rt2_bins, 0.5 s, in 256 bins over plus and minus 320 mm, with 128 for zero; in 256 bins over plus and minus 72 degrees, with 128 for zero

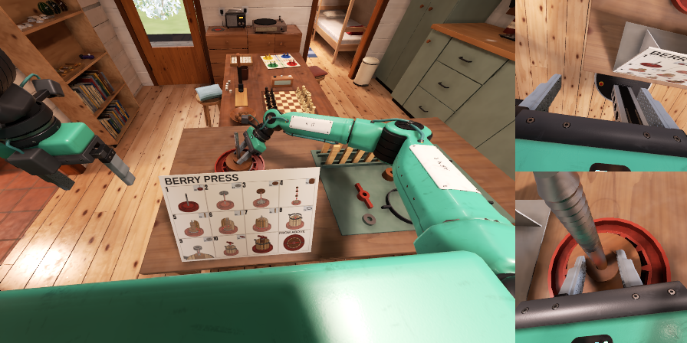R 618 36 96, -16 69 -70, 97 23 0, 44. L 349 299 336, 0 -1 -100, 1 -100 1, 110. Base. Camera 129 -5 618, 61 -5 -79, -8 -100 0

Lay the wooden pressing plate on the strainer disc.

0 128 128 128 128 128 128 107 128 128 128 128 128 128 0 128 128 128
